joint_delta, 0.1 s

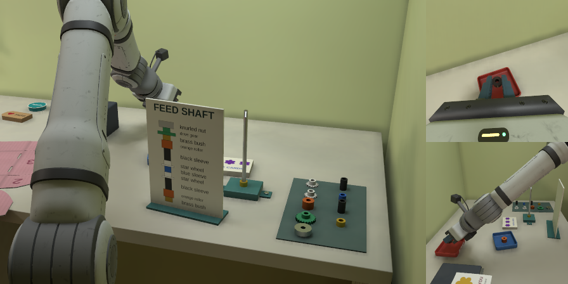R joints -35 40 87 -73 25 -87, 728 352 53, 76 3 -64, 4 -100 0, 20. Torso joints 357. Camera -267 -440 483, 77 51 -38, 56 -83 0

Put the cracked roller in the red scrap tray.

R501516506452490550494
